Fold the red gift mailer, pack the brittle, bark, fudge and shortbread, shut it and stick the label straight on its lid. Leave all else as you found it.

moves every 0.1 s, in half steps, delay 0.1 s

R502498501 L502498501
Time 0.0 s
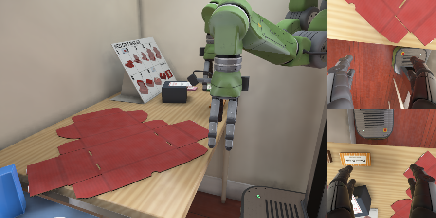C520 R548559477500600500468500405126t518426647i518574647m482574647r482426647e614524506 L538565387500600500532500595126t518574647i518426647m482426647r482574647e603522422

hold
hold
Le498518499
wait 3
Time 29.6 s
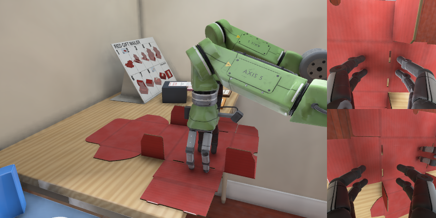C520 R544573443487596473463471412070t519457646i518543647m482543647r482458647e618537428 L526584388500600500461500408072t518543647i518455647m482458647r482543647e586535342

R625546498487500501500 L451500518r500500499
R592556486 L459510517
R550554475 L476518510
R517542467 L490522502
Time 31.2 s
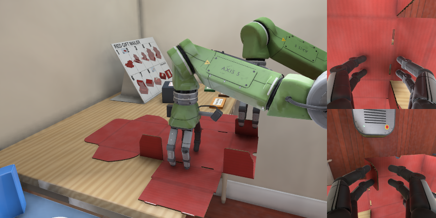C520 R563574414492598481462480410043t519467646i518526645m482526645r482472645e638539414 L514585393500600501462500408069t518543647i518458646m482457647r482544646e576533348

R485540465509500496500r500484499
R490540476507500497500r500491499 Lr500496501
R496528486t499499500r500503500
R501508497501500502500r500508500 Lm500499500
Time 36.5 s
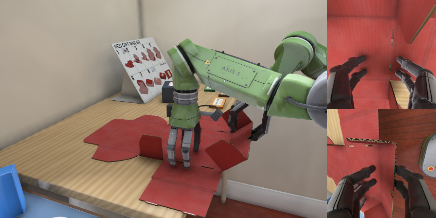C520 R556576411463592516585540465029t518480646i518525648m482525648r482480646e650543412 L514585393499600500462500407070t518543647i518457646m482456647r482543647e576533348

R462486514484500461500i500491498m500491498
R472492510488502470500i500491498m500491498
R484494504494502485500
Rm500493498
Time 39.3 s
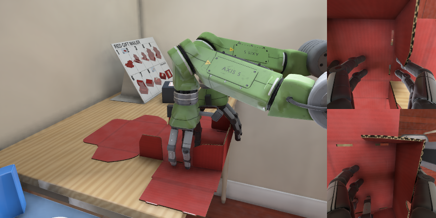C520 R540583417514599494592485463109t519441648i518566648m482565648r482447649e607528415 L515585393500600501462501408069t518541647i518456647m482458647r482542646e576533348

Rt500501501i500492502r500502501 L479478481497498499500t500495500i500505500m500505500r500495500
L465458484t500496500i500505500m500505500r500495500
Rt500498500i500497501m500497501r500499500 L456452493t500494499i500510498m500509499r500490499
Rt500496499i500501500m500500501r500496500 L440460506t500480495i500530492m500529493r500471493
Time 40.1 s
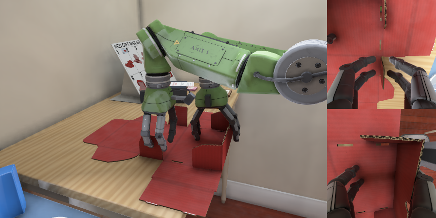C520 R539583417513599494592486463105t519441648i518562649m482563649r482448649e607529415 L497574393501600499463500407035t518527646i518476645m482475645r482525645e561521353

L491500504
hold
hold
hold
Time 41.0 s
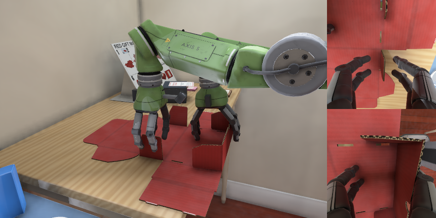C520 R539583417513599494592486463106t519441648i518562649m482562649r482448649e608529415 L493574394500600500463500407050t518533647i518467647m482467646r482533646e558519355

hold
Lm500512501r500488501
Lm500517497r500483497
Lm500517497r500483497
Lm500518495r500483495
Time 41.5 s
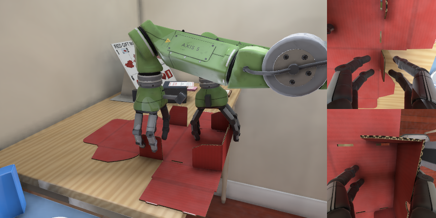C520 R539583417513599494592486463106t519441648i518562649m482562649r482448649e608529415 L493574394500600500463500407050t518533647i518467647m482479646r482522646e558519355

Lm500515496r500485496
Lm500514496r500486497
Lm500512496r500487496
Lm500514495r500487496
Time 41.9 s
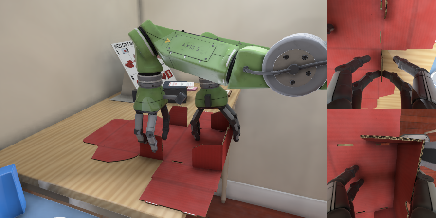C520 R539583417513599494592486463106t519441648i518562649m482562649r482448649e608529415 L493575394500600500463500407050t518533647i518467647m482493642r482508642e558519355

Lr500486495
hold
Lr500486494
hold
L500500500
L507496497501500502500
L518490492502498504500
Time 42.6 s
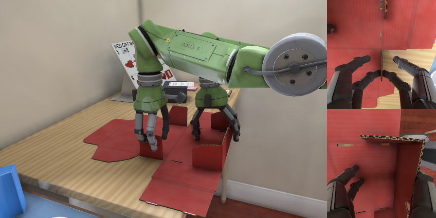C520 R539583417513599494592486463106t519441648i518562649m482562649r482448649e607529415 L493574394500600500463500407050t518533647i518467647m482493643r482507644e558519354

L531486487502498506500
L540486486503500507500
L547490483503500507500
L552496480503500507500
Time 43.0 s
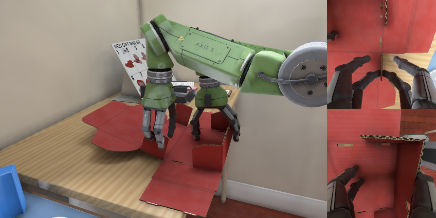C520 R539583417513599494592486463106t519441648i518563649m482562649r482449649e608529415 L498572392496600502464500407050t518533647i518467647m482493644r482507644e566524351

L554506479502500506500
L551514481502500506500
L547522483500500506500
L541528483500500506500
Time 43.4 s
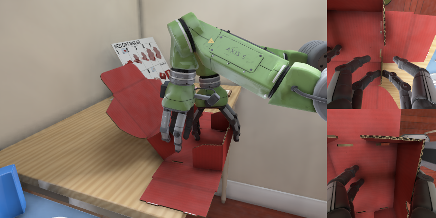C520 R539583417513599494592486463106t519441648i518563649m482562649r482448649e608529415 L509571388488599505464500407050t518533647i518467647m482493644r482507644e578531344

L533530486502502506500
L526530489502502504500
L518528492501500502500
L511522495
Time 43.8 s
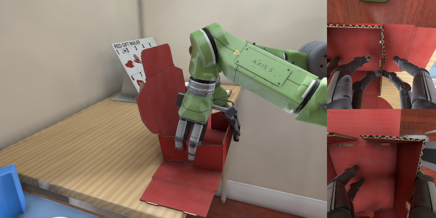C520 R539583417513599494592486463106t519441648i518563649m482562649r482448649e607529415 L516576385483598507463500407050t518533647i518467647m482493643r482507644e587537339

L506514500500500500500
hold
hold
hold
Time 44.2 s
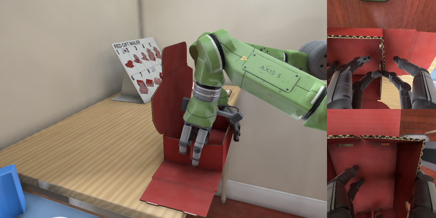C520 R539583417513599494592486463106t519441648i518563649m482562649r482448648e607529415 L518578384482598507463500407050t518533647i518467647m482493643r482507644e589539338

Lt500480500i500512501
Lt500478500i500518497
Lt500478498i500518496
Lt500483497i500518495
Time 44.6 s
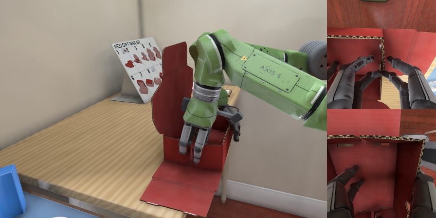C520 R539583417513599494592486463106t519441648i518563649m482562649r482448648e607529415 L518579384482598507463500407020t518515647i518479646m482493643r482507644e589539338

Li500515496
Li500514496
Lt500496498i500514495
hold
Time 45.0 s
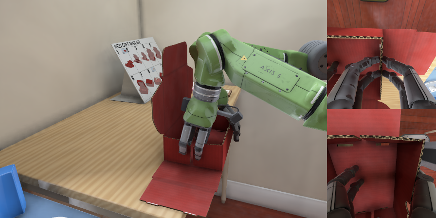C520 R539583417513599494592486463106t519441648i518563649m482562649r482448648e607529415 L518578384482598507463500407000t518506646i518491643m482493643r482507644e589539338

hold
hold
R512512497 Lt500490495
R516500496 Lt500487493
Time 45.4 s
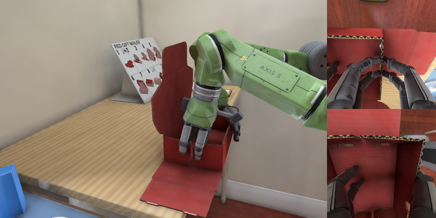C520 R539583417513599494592486463106t519441648i518563649m482562649r482448648e607529415 L518578384482598507463500407000t518507646i518493643m482493643r482507644e589539338

R517478495500500496500t500505500i500493500m500493500r500504500 Lt500483491
R516454496501500502500t500507500i500492500m500492500r500508500 Lt500481490
R511428495504500509500t500507500i500491500m500491500r500509500 Lt500480489
R509416496506500515500t500496499i500507497m500508497r500492498
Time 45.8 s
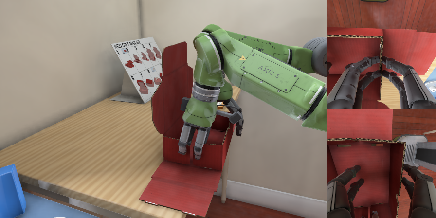C520 R542576416512599495592487463094t519446648i518555649m482555649r482450649e610527415 L518579384482598507463500407000t519504644i518490644m482493643r482507644e589539337

R507418497507500517500i500505497m500505497r500490498
R509430501505506513500
R515458526502538506500
R525484555495570498500
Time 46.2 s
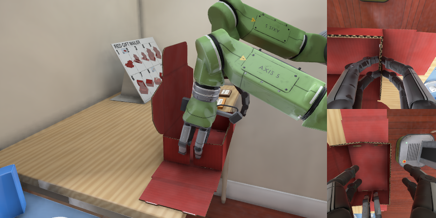C520 R544560417500600499591499458103t519441647i518559647m482559647r482442647e616521414 L518579384482598507463500407000t518502644i518489644m482493643r482507644e589539337

R530498566490584496500
R530498567490588496500
R530498567491588493500
R530496567491588493500
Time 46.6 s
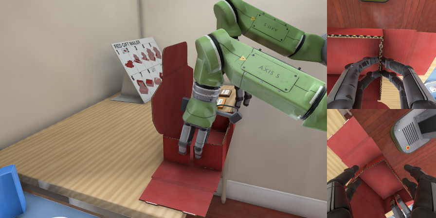C520 R550559431500600492548493413103t519440647i518559646m482559646r482441647e620523419 L518579384482598507463500407000t518502644i518489644m482493643r482507644e589539337

R532500567489586494500
R536502570488584496500
R545510581483576496500
R556522592478562499500
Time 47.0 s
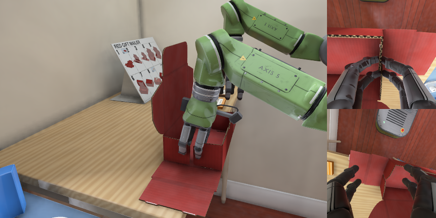C520 R557559446495598483486483402103t519440647i518559646m482559646r482441647e624524424 L518579384482598507463500407000t518502644i518489644m482493643r482507644e589539337

R565536592472536505500e532510534
R567542582472514510500e529500533 Le498506501
R542528549483502507500
R515510515496500502500
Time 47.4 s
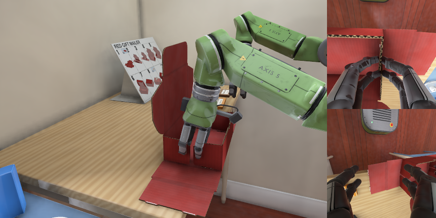C520 R570567464486593465465462414103t519440647i518559646m482559646r482441647e631525431 L518579385482598507463500407000t518502644i518489644m482493643r482507644e589539337

hold
hold
hold
hold
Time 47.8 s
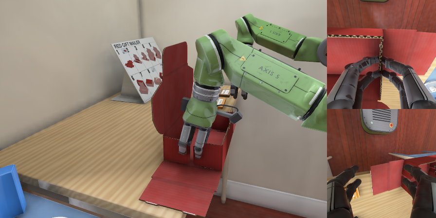C520 R570567464486593465465462414103t519440647i518559646m482559646r482441647e631525432 L518579384482598507463500407000t518502644i518489644m482493643r482507644e589539338

R501528497t500507500i500493500m500494500r500506500e501512497 Le498498501
R500556496t500513500i500488500m500488500r500511500e504526494 Le498496501
R498570496i500487500m500487500r500512500
R497570497i500489500m500489500r500512500
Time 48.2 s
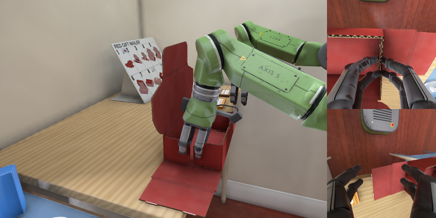C520 R570573464486593465466463414092t519446647i518554646m482554646r482445647e632528432 L518579385482598507463500407000t518502644i518489644m482493643r482507644e589539338

R494564492t500503499i500494500m500495500r500505500
R490552480t500503499i500496500m500496500r500504500
R482530458t500496500i500494500m500494500r500505500
R478506442t500510500i500477497m500476497r500524497
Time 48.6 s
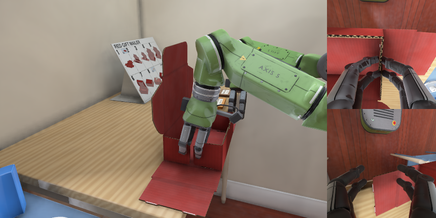C520 R568588461486593465465462414073t519455646i518544646m482544646r482455647e632535430 L518579385482598507463500407000t518502644i518489644m482493643r482507644e589539337

R484478452504500498500t500501500i500500501m500500501r500501500
R493456473506500500500t500507499i500492499m500492499r500508499
R498444484509500505500t500498500i500512501m500512501r500490501
R499438487509500511500r500494500
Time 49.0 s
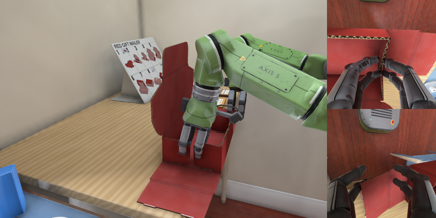C520 R565584454487594468465465413061t519458646i518535646m482535647r482461646e633536426 L518579384482598507463500407000t518502644i518489644m482493643r482507644e589539337

R497426477511500515500r500492501
R491416463511500517500
R484418446513500516500
R479428435514500512500r500501500
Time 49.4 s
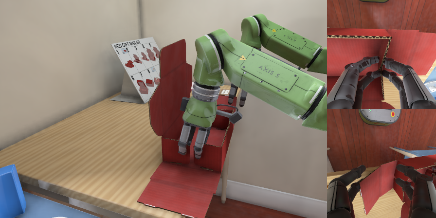C520 R563566447475594477468470410069t519457647i518542646m482542647r482452647e638534421 L518578384482598507463500407000t518502644i518489644m482494643r482507644e589538337

R474442427512500504500r500504500
R470456424512502497500r500506500
R469468422511502495500r500507500
R469480420511502495500r500507500e481484486
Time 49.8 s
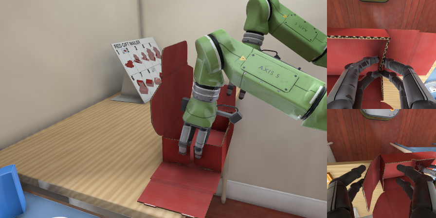C520 R557555432473596488468479408070t519457647i518543646m482542647r482453647e638532417 L518579384482598507463500407000t518502644i518489644m482494643r482507644e589538338

R471494425509502496500e490488491 Le496508502
R473504431507502497500r500505499e479498487 Le496508502
R476518437511502495500r500505499
R480522448512502497500
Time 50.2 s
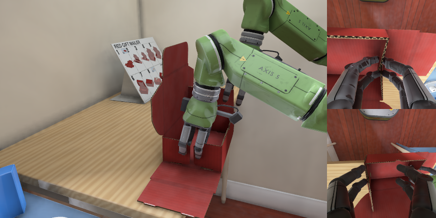C520 R551554417477597496465488407070t519457647i518543646m482542647r482457646e634530414 L518579384482598507463500407000t518502644i518489644m482493643r482507644e589539338

R502504499501500502500
R527480558489496505500r500505500
R541478598483496507500
R548496614482496508500r500503501
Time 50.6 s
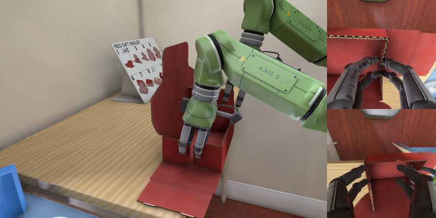C520 R553554420476597495466486407070t519457647i518543646m482542647r482459646e634530414 L518579384482598507463500407000t518502644i518489644m482493643r482507644e589539338

R549524623483496505500
R547542621482496503500r500499500
R529528605481496501500r500497500
R507500588481496497500
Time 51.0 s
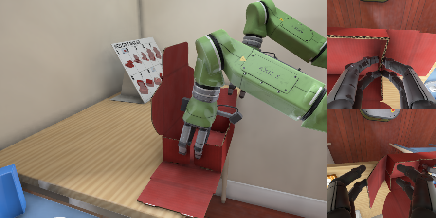C520 R562559445472594480470472409070t519457647i518543646m482542647r482460647e639532419 L518579384482598507463500407000t518502644i518489644m482493643r482507644e589539338

R473464581486498488500
R451444570492500482500
R463456541
R488482512
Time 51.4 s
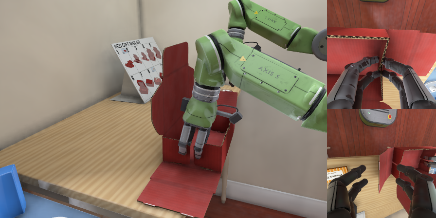C520 R556552461481593470468465412070t519457647i518543646m482542647r482458647e626520433 L518579384482598507463500407000t518502644i518489644m482493643r482507644e589539338

R501496497502502499500
hold
hold
R488496540494500496500t500503500i500497500m500497500r500503500
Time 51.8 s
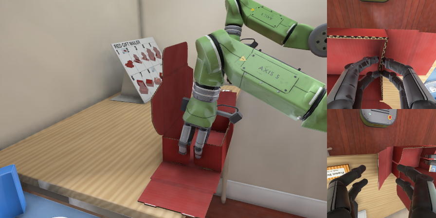C520 R556551462482594471467466412070t519457647i518543646m482542647r482457647e624517434 L518579385482598507463500407000t518502644i518489644m482493643r482507644e589539338

R478498577487500490500t500508500i500491500m500492500r500508500
R490530574t500512500i500488500m500488500r500512500e467472555
R507570547t500512500i500488500m500488500r500512500
R510590520t500505499i500493499m500493499r500507499
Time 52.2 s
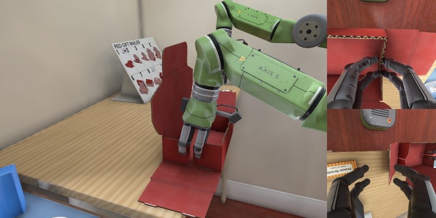C520 R553555474487593464466462414052t519466647i518534646m482534647r482466647e617511444 L518579385482598507463500407000t518502644i518488644m482493643r482507644e589539338

R504588500t500516496i500477494m500476494r500524494
R498576486t500502500i500498500m500498500r500502500
R492556475t500511498i500486497m500486497r500514497
R482508451t500494502i500509503m500509503r500491503
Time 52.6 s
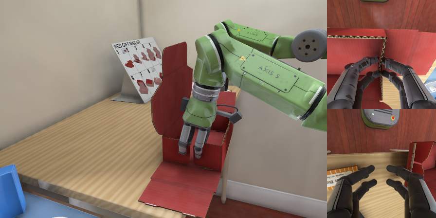C520 R553573474486593465466462414028t519477645i518521644m482520645r482480645e618522444 L518579385482598507463500407000t518502644i518488644m482493643r482507644e589539338

R474458428500500500500
R470440417i500510503r500491502
R469446415i500506501
R470460419
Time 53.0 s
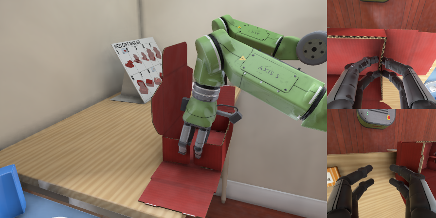C520 R547566459486593465466463414039t519472646i518527647m482527647r482473647e617523438 L518579385482598507463500407000t518502644i518488644m482493643r482507644e589539338

R473476425
R473490431i500502500
R477500440
R482506451
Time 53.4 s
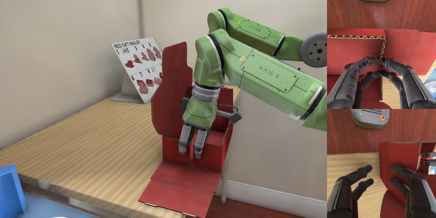C520 R541562444486593465466463414040t519472646i518528647m482527647r482472647e616524431 L518579385482598507463500407000t518502644i518488644m482493643r482507644e589539338

R488512462500500500500
R490518472504500498500
R492524475507500497500m500503500
R495532483511500495500i500504501m500504501
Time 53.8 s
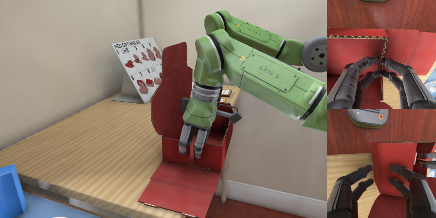C520 R538564437487594467465465413038t519472646i518526646m482525646r482472647e615526428 L518579385482598507463500407000t518502644i518488644m482493643r482507644e589539338

R499540487515500494500i500504501m500505501
R500542494521500493500i500504501m500505501
R501542497526500489500i500500501
R502538499528500488500i500498500m500502501
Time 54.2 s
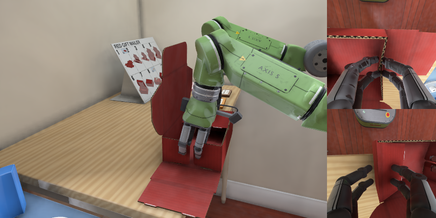C520 R538572435492597479464477410042t519472646i518530647m482530646r482472647e614529425 L518579384482598507463500407000t518502644i518488644m482493643r482507644e589539338

R503536501526500489500
R503526503517500493500
Ri500497499m500498500
hold
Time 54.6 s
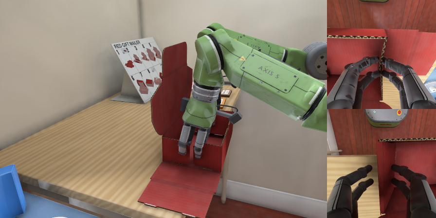C520 R538578435498600493463493407042t519472646i518530647m482531647r482472647e613530422 L518579384482598507463500407000t518502644i518488644m482493643r482507644e589539338

Ri500497500m500497500
Ri500497500
Rm500496499
Ri500496500
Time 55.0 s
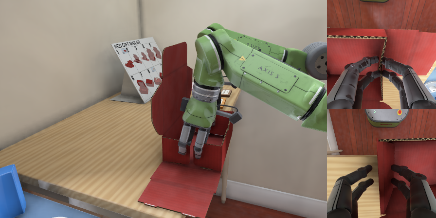C520 R538578435498600493463493407041t519472646i518529647m482530647r482472647e613530422 L518579384482598507463500407000t518502644i518488644m482493643r482507644e589539338

Rm500496499
hold
hold
hold
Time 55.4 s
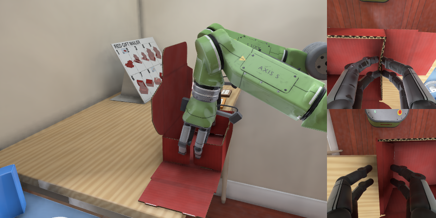C520 R538578435498600493463493407040t519472646i518528647m482529647r482472647e613530422 L518579384482598507463500407000t518502644i518488644m482493643r482507644e589539338

R506500508508500499500t500501500r500501500
R508500514514500496500t500505500i500499500m500499500r500505500
R506500510509498496500
Rt500505500m500500499r500505500
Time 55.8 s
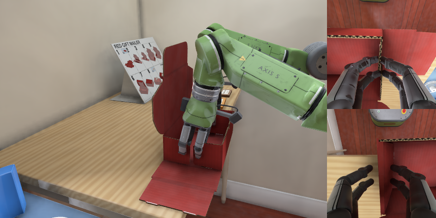C520 R539578437499600499463499407038t519475646i518528647m482529647r482474647e613530421 L518579385482598507463500407000t518501644i518488644m482493643r482507644e589539338

R501502502502500499500t500505500i500499500m500499500r500505500
Rt500505500m500499500r500505500
R502504499t500505500m500500501r500505500
R501504497t500505500m500500499r500505500
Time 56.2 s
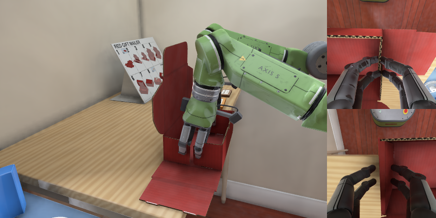C520 R539578438500600500463500407032t519481646i518529647m482529647r482480647e613530421 L518579385482598507463500407000t518501644i518488644m482493643r482507644e589539338

R501504497t500505500m500500499r500505500
R501504497t500504500r500505500
Rt500505500r500505500
R502504499t500504500m500501501r500505500
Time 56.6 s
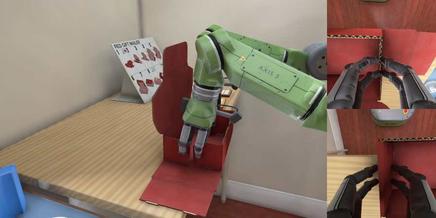C520 R539579437500600500463500407027t519486646i518529647m482530646r482486647e613530421 L518579385482598507463500407000t518501644i518488644m482493643r482507644e589539338

R500504500t500504500r500505500
R500504500t500499500r500505500
R502506499t500507497i500488497m500489498r500510496
Rt500519489i500468488m500470489r500527484
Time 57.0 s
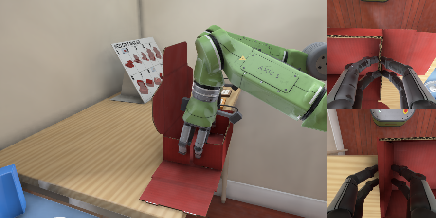C520 R539580437500600500463500407025t519488647i518529647m482531647r482489647e612530421 L518579385482598507463500407000t518501644i518488644m482493643r482507644e589539338

R501506497t500530481i500454476m500455477r500541469
R501504497t500531479i500454473m500455475r500543465
Rt500527482i500461478m500464480r500539469
Rt500525484i500464479m500467482r500536472
